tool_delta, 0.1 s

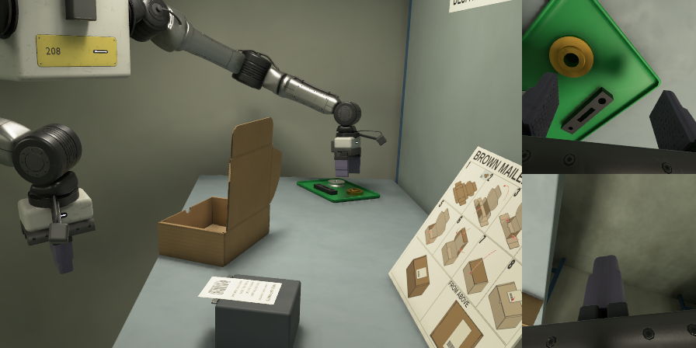R -296 321 788, 1 99 14, -84 9 -53, 0. L 271 352 1621, 4 99 -12, -47 -8 -88, 94. Base. Camera 1253, 0 22 98, 100 -2 0

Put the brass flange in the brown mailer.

R500500500 L481469493509490492500
